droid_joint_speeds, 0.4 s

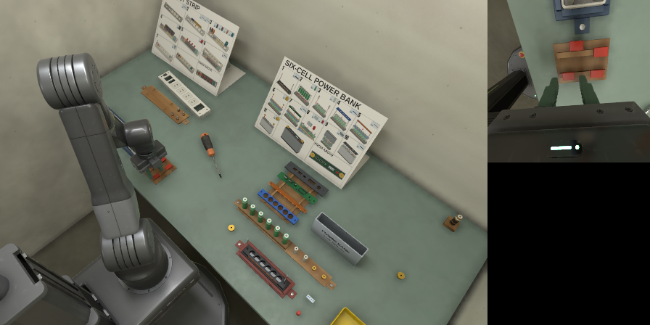R joints -58 35 117 0 27 -31, 291 248 865, 0 0 -100, 100 -1 0, 36. Torso joints 471. Base. Camera 31 -435 1944, 39 38 -84, 70 -72 1

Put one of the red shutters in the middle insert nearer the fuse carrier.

[0.00, 0.06, 0.00, 0.00, -0.07, 0.00, 0.67, 0.000, 0.000, 0.000, 0.000]
